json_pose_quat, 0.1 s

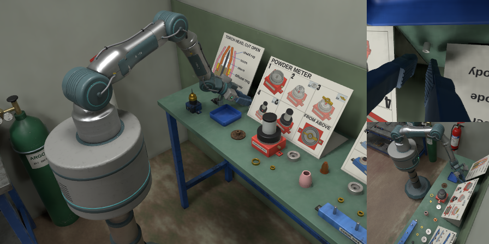R 791 -25 49, 70 -37 -61, 50 87 4, 19. Camera -317 -992 1006, 48 65 -59, 76 -64 -11
{"arm": {"position": [0.791, -0.025, 0.049], "rotation": [0.433, 0.240, 0.864, -0.097], "gripper": 0.019}}

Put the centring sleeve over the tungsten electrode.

{"arm": {"position": [0.800, -0.031, 0.032], "rotation": [0.434, 0.239, 0.863, -0.096]}}
